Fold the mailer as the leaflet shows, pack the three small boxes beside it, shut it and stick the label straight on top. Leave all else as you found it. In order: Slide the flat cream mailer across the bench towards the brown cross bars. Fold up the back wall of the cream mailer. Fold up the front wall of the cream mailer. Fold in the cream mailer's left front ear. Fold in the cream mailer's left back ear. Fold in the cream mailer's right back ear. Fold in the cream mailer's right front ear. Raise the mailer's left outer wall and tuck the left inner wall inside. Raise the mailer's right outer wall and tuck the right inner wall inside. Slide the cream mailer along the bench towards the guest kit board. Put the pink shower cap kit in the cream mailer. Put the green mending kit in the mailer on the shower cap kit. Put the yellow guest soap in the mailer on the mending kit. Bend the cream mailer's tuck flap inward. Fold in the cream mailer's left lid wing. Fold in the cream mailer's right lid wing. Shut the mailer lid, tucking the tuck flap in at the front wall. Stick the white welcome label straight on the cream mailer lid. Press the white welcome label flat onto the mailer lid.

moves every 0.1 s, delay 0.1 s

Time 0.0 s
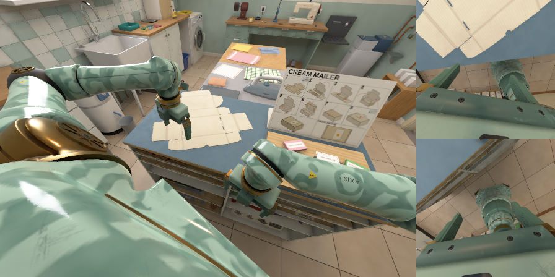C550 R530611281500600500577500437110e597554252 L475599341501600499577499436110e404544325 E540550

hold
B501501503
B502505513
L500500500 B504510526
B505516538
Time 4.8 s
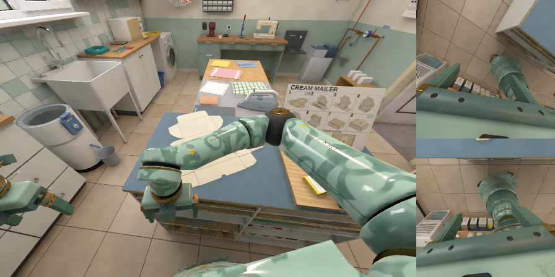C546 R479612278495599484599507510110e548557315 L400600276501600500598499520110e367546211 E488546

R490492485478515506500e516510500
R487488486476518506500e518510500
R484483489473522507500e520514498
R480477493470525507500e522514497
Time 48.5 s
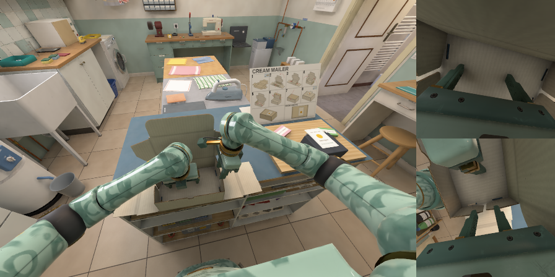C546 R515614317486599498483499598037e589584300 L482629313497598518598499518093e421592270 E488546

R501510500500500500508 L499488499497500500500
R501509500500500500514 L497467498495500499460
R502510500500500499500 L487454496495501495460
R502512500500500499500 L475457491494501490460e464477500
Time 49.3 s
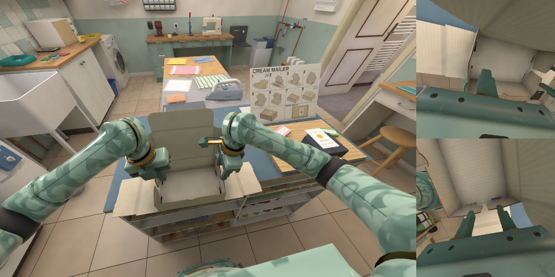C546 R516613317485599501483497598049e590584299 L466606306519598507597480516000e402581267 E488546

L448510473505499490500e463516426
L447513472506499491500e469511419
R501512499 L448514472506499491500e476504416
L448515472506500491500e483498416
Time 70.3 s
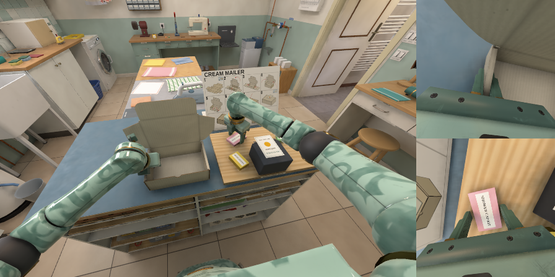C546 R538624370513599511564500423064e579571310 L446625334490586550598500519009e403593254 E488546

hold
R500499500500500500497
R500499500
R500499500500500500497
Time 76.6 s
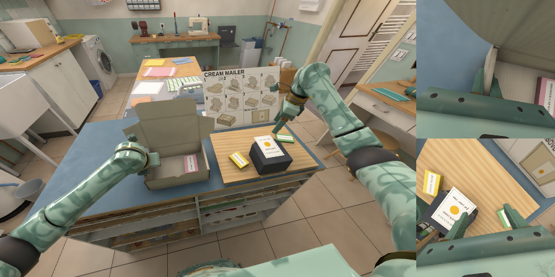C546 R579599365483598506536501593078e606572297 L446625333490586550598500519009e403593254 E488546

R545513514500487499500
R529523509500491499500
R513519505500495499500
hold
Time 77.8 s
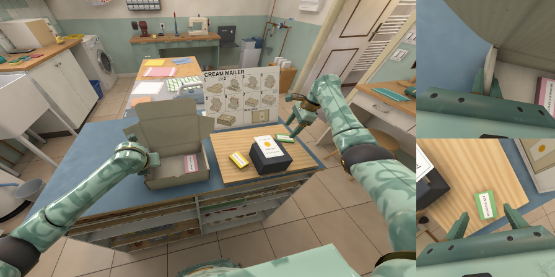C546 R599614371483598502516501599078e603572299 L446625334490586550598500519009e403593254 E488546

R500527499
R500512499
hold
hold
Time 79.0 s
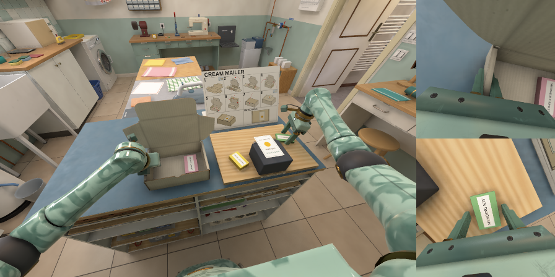C546 R598624371483598502516500599066e601576298 L446625334490586550598500519009e403593254 E488546

R499499500500500500497
hold
R500500500500500500497
R500500500
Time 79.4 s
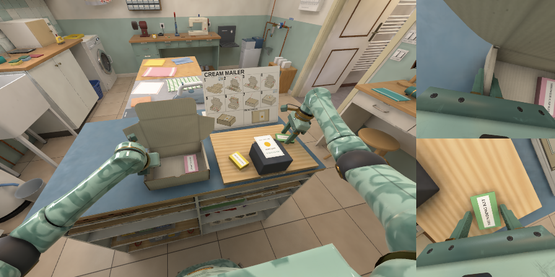C546 R598624371483598502516500599060e601576298 L446625334490586550598500519009e403593254 E488546

R500500500500500500497
hold
R500499500500500500497
hold
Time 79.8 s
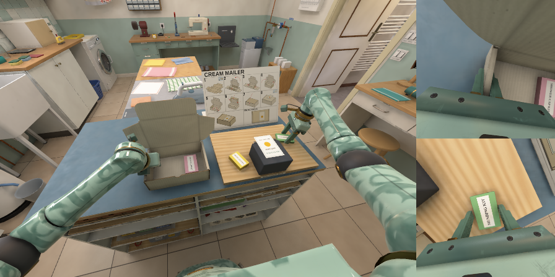C546 R598624371483598502516500599054e601576298 L446625334490586550598500519009e403593254 E488546

R500500500501500500497
hold
R500500499500500500497
hold
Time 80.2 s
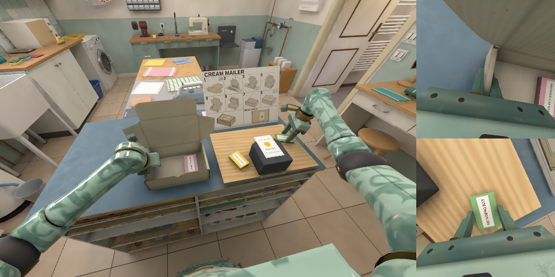C546 R598624371483598503516500599051e602576297 L446625334490586550598500519009e403593254 E488546

R500500500
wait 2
R500476500
R499452500
R495443498500502500500
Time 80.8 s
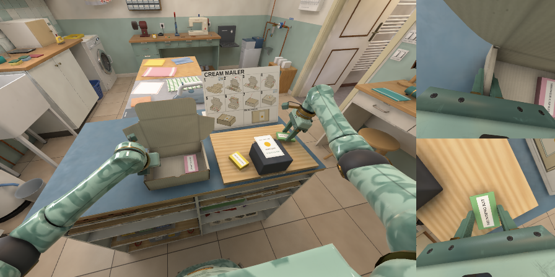C546 R598618371482598503516500599051e602576298 L446625333490586550598500519009e402593254 E488546

R487450496500504500500
R472466492500508500500
R455483486500513500500e504505494
R443496481499517500500e501511493
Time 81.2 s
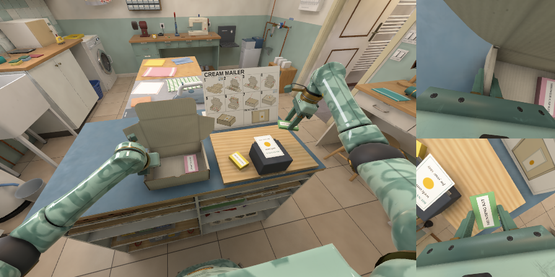C546 R590600368483598505524499597051e606570298 L446625334490586550598500519009e403593254 E488546

R437501480499519501500e498510496
R435503480499520501500e495508499
R434503479500519501500e490506504
R435503479500519501500e485505507
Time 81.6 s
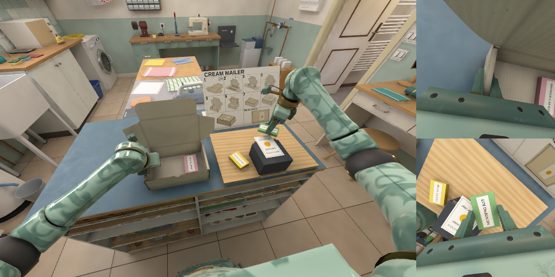C546 R565601360486599509549499587051e605574296 L446625334490586550598500519009e403593254 E488546

R435503479500520501500e480503511
R435502479500520501500e475502514
R435503479500519501500e470501516
R435503480500519501500e465499517
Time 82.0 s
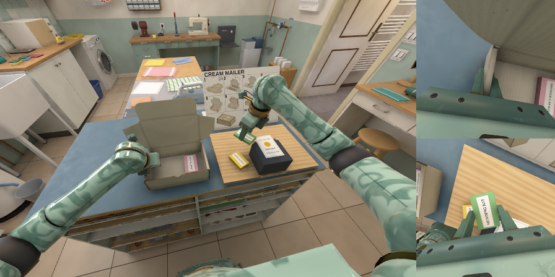C546 R538602352488598513572499570051e598575301 L446625334490586550598500519009e403593254 E488546

R436502480500519501500e461497517
R436502479500519501500e457496516
R437503479500520501500e453495515
R437503479500520501500e449493512
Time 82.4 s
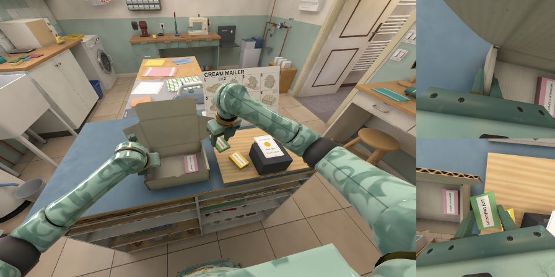C546 R512603343492598516588500547051e581574308 L446625334490586550598500519009e403593254 E488546

R439504480500519501500e447493508
R448511483500515501500e454500501
R462522487500512501500e464511494
R480536493
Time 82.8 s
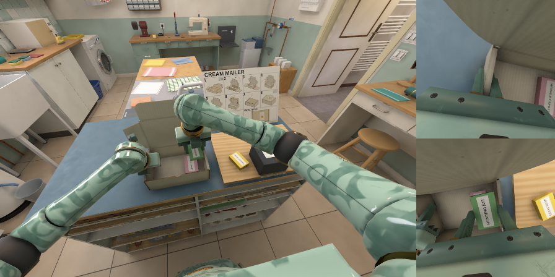C546 R489607335496598517597499524051e561572311 L446625334490586550598500519009e403593254 E488546

R493545498
R500539500
R501526500500500500511
R501513500
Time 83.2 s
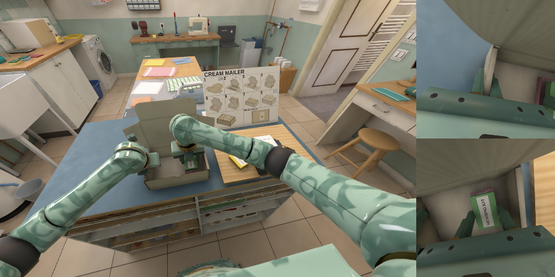C546 R485622334496598517598500520051e555581306 L446625333490586550598500519009e403593254 E488546

R501505500
hold
R501496500
R501473500
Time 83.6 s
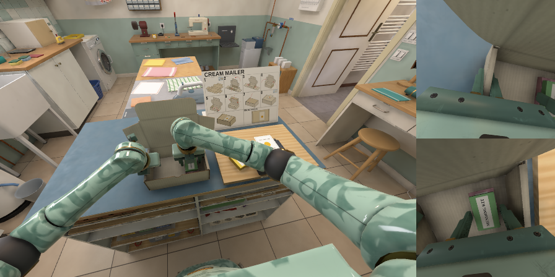C546 R485624334497599517598500520062e556583305 L446625334490586550598500519009e403593254 E488546

R501448500500500500514
R506439501500499500500
R515446501498497500500
R535466502496493499500e531478511
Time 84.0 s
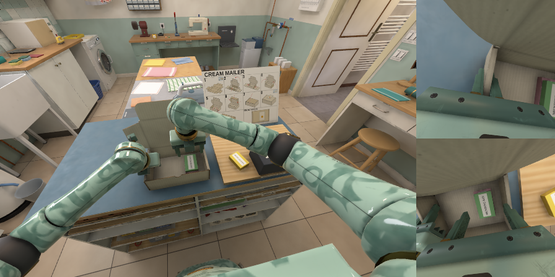C546 R487605334496598517598500521076e557573310 L446625334491586550598500519009e403593254 E488546

R554485502494489497500e547492503
R567496503493486497500e557500496
R571499504493485497500e559500490
R571500503493485497500e557498486
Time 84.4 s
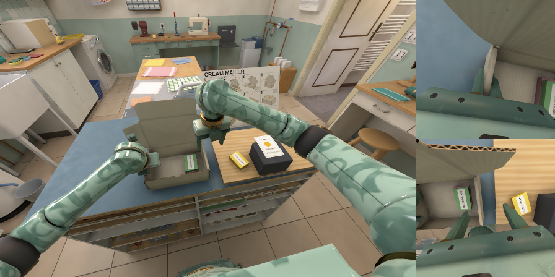C546 R509599336496600509593500537076e574568312 L446625333490586550598500519009e403593254 E488546

R568502503493486496500e555492484
R554514502495489497500e542500483
R537524502497493498500e526512483
R519520500498496499500
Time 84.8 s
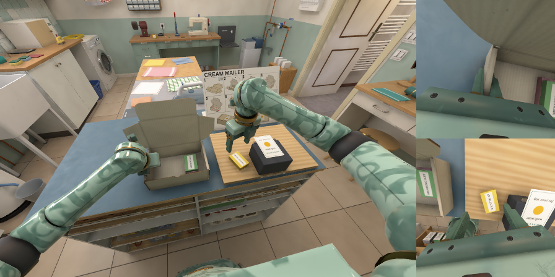C546 R533603337499600502585500553076e595567306 L446625334490586550598500519009e402593254 E488546

R507508500
hold
hold
R500521500500500499497
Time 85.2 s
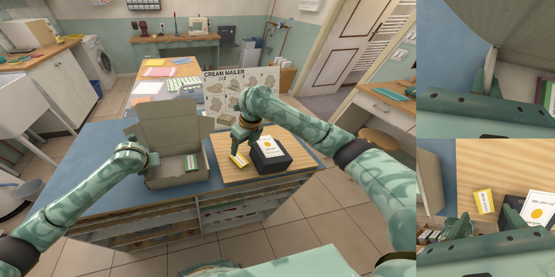C546 R537606337499600500584500555076e598571303 L446625334490586550598500519009e403593254 E488546

R500542499
R500546498e493534482
R500535499
R500520499
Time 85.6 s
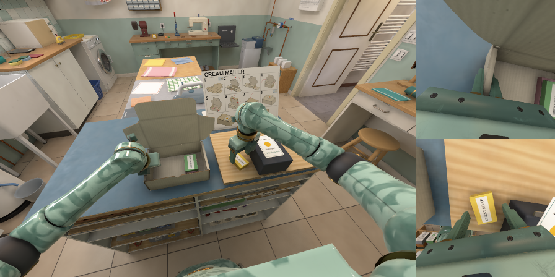C546 R537621337500600500584500555073e596579299 L446625333490586550598500519009e403593254 E488546

R500507500
hold
R500499500500500500497
hold
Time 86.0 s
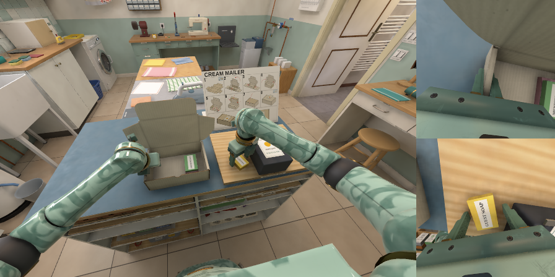C546 R537624337500600500584500555071e595583296 L446625334490586550598500519009e403593254 E488546

R500500500500500500497
hold
R500500499500500500497
hold
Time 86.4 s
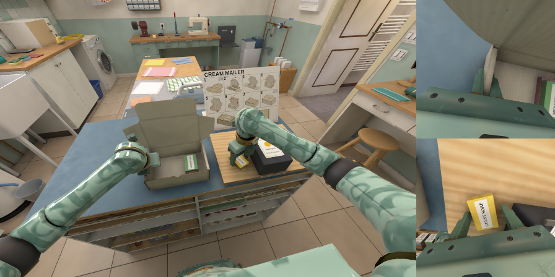C546 R537624337500600500584500555064e595583296 L446625334490586550598500519009e403593254 E488546

R500500500500500500497
hold
R500499500500500500497
hold
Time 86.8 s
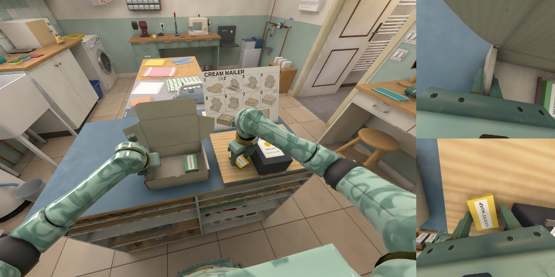C546 R537624337500600500584500555058e596583296 L446625334490586550598500519009e403593254 E488546

R500500500500500500497
hold
R500500500500500500497
hold
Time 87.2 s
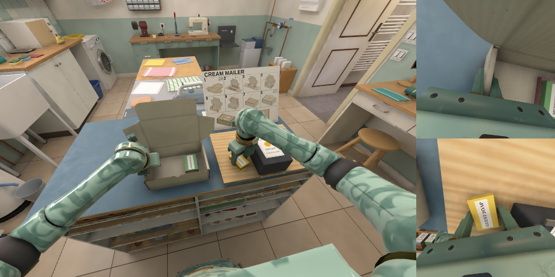C546 R537624337500600500584500555052e596583296 L446625334490586550598500519009e403593254 E488546

R500499500500500500497
hold
R500500500500500500497
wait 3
R500475500
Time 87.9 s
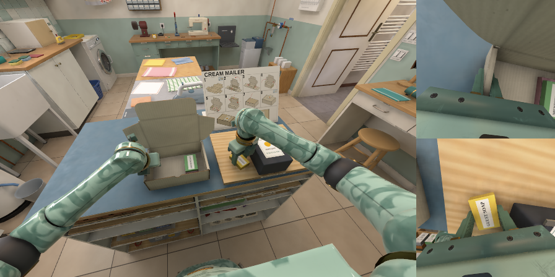C546 R537624337500600500584500555049e596583296 L446625334490586550598500519009e403593254 E488546

R499452500
R495443500500501500500
R488450499500503500500e496465521
R472466499500506500500e480476521
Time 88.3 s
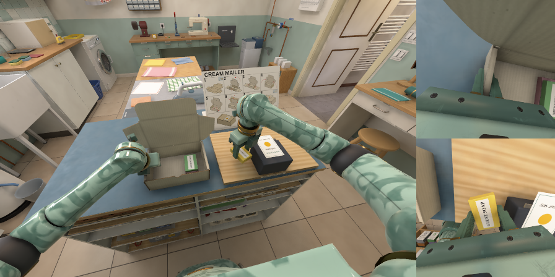C546 R536609337500600500584500554049e597572302 L446625334490586550598500519009e403593254 E488546

R454484498500509500500e465487521
R441498498499512500500e452494520
R435504497500513500500e445498516
R433506497500513501500e442500511
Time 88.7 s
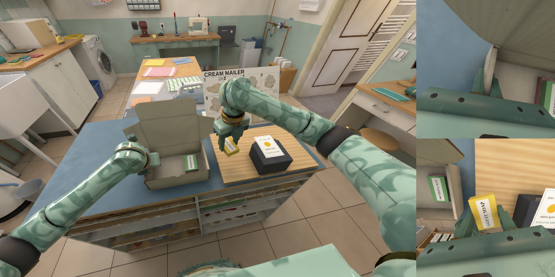C546 R519601336500600500590500544049e584565311 L446625334490586550598500519009e403593254 E488546

R434507497501513501500e441502505
R441512498501512501500e445505499
R451519498501510501500e453510494
R470533498500506501500e471521489
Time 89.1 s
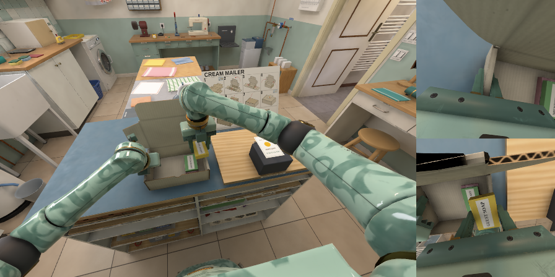C546 R493604335501600500596500527049e560566314 L446625334490586550598500519009e403593254 E488546

R488543499e487529486
R499538500
R501526500501500501509
R500513500
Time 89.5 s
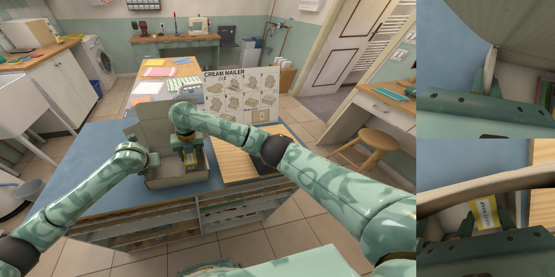C546 R485619334500600499598500521049e552574309 L446625333490586550598500519009e403593254 E488546

hold
hold
R501496500500499500500 L500502500499500501519
R500475500502495503500
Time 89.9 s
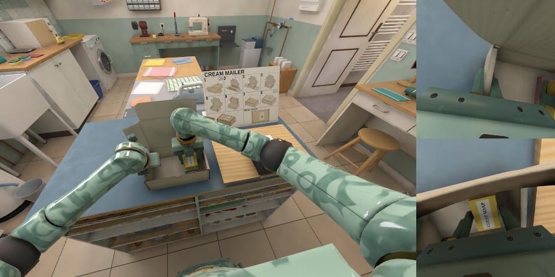C546 R485622334500600500598500521058e552577308 L446625334490586550598500519009e403593254 E488546

R499453502505490508497
R504447504507484512500 L500498499500500500500
R509453506508480514497e528498503 L500494499
R513460508510478516500e530508497 L501473500
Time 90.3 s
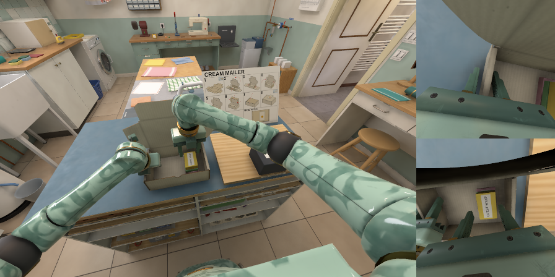C546 R485607335489599506594508534055e558572311 L446626334490587549598501519028e403593254 E488546

R515463509511476517497e531512494 L500450500500501500516
R517463509511475517500e529511492 L497442499500508500500
R517463508510475517497e525511491 L493447498499517500500
R516463508511476518500 L489453497498525500500
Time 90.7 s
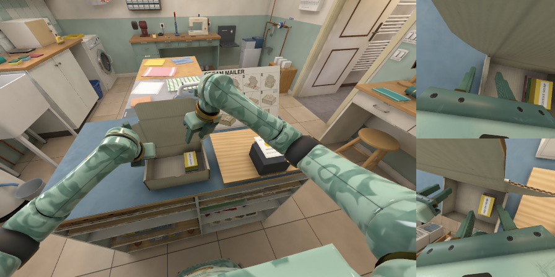C546 R491591339463592512573521565049e571575309 L445609333492587550599501515044e401588258 E488546

R515464508511476518500 L486457496498531500500
R515464508511476517500 L485459495498534500500
R514466510510476517500e505505496 L485460495498534500500
R509472514510475518500 L486462497498533500500e488479502
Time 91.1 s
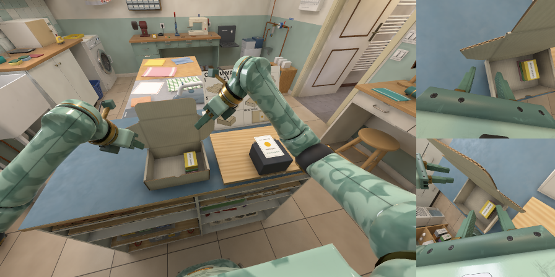C546 R498575342437578508540523589046e579578306 L440591332512588547596501474044e391577258 E488546

R503480519511475518497 L487466500498533500500e494481507
R500486523511476518500 L490475506498534500500e501484513
R497489524511477517500 L494483513498534500500e508485520
R491495519509481514500 L496488517498534500500e514485526
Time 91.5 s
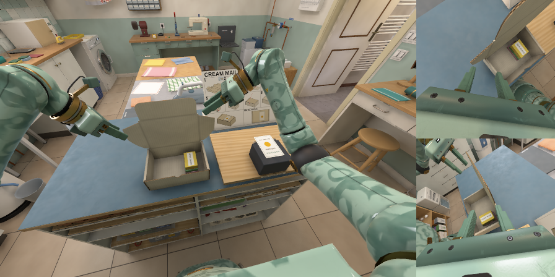C546 R500566350419558492501514599043e574579306 L434578332531589534573500432044e388569260 E488546

R484501511507487510500 L497491518498533500500e518483528
R476509501504493505500 L498496516499530500500
R473513495 L501502514499525501500
R481510495 L508518510500515501500
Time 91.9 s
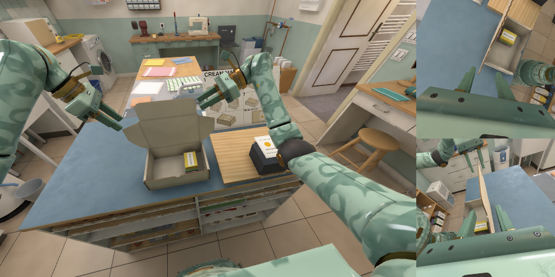C546 R494566355414547480478503598043e564577308 L433574339543590513534498406044e395562271 E488546

R493503498 L514529505
L511523501500500500500
L504508500
hold
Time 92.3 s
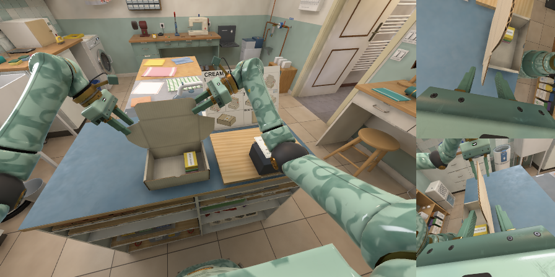C546 R489569354414547480478503598043e561579307 L437583342543590507521497402044e400565274 E488546

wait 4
R501499499 L500499499
hold
hold
hold
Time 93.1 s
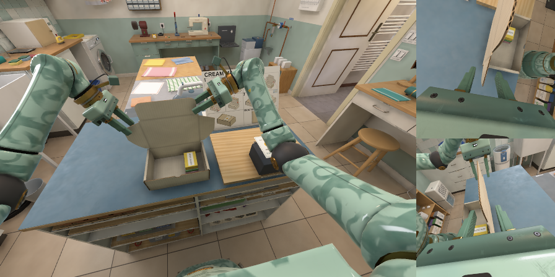C546 R490569354414547480479503598043e561579307 L437583342543590507521497402044e400566274 E488546

R498499498500501500494 L498499499500500500494
R496500497502501500500 L496499499499501500500
R497500495515500503494 L496499499499501500494
R499501493529500506500e493528480
R501501491537500508494e489536472 L500500499500500500494
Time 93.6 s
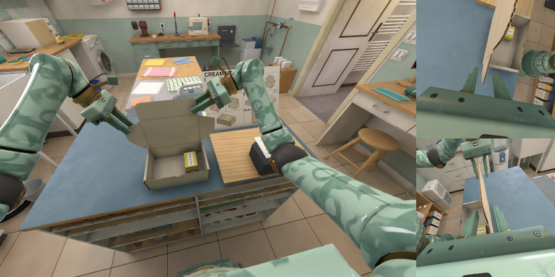C546 R489569353413547484479495598033e561582306 L436583342544590506520496402032e400565274 E488546

R502502490539500508500e486536468
R502504491539499508494e482534465 L501500499500500500494
R501505492538499508500e479530462
R500506493538499508494e477527460 L500499500500500500494
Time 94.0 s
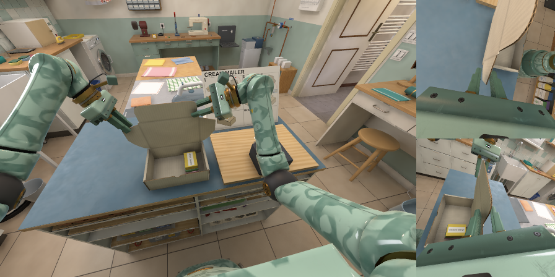C546 R490570350408538508483442580021e555596293 L436583342544590506520496402020e400565275 E488546

R500508494538500508500e475523459
R500510496539500508494 L500500500500500500495
R500512498539500507500e489516464 L500500500
R499511499539500508496e503514471 L500500500500500500497
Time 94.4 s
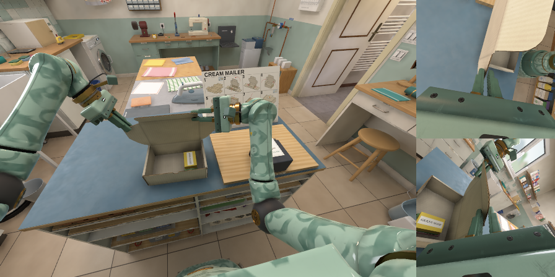C546 R490572347404517524493408538012e546606277 L436582342544590506520496402009e400565275 E488546

R499511500536500507500e503511477
R499508500523500505497e500506487 L500500500500499500497
R499504501507500501506e500502496
R499497500488500497500e507498507 L500500500500500500500
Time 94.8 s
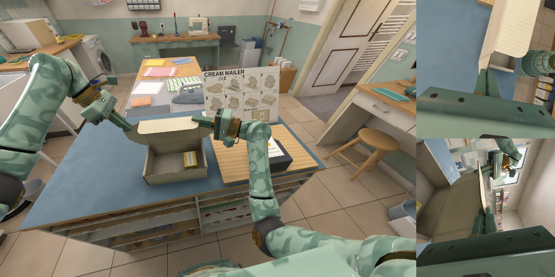C546 R490576347404496528502400491003e546610267 L436582342544590506521497402002e400565275 E488546

R499494500474500494514 L500500499500500500504
R500494500471500494500
R500495501475500495500e513493521
R500494501479500496500e510492520
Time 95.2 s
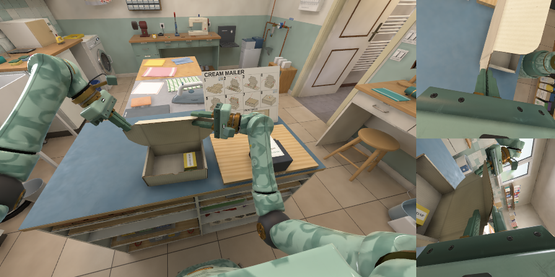C546 R490574347404509527496402519026e551609273 L436582342543590507521498402002e400565274 E488546

R499494501478500496512e511490522
R500493502472500494500e516484530
R503491503467500493506e521478537
R518486503468500493500e532475537
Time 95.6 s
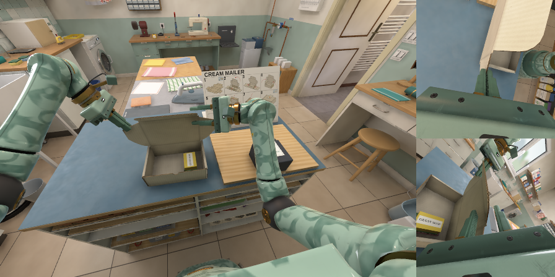C546 R490572348405524521490414551038e556604282 L436582342543590507521498402002e400565274 E488546

R533482502473501493500
R536486505476503488500
R529495509476505481500
R521504513477506474500
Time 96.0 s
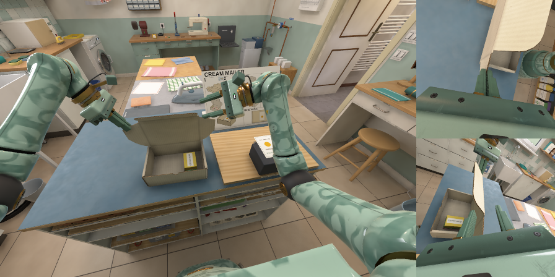C546 R500566349410543509482444580044e571592297 L435582342543590507521498402002e399565274 E488546

R517508514479507470500 L500501500
R517509514480508469500
R516510513482508470500
R509514510485506475500
